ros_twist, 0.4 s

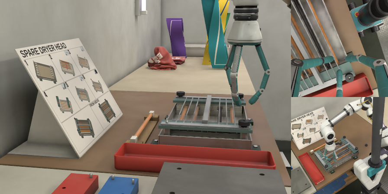R 350 135 104, 0 -1 -100, -62 78 -1, 34, tips 0 -24 200, 20 11 199, -20 11 199. Camera 368 1149 325, 22 -95 -21, -97 -23 0

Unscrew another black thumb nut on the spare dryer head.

twist: {linear: {x: -0.010, y: 0.112, z: 0.003}, angular: {x: 0.01, y: -0.01, z: -0.39}}
gripper: {position: 0.033}
thumb: {thumb_x: 0.000, thumb_y: 0.000, thumb_z: 0.000}
index: {index_x: 0.000, index_y: 0.000, index_z: 0.000}
middle: {middle_x: 0.000, middle_y: 0.000, middle_z: 0.000}
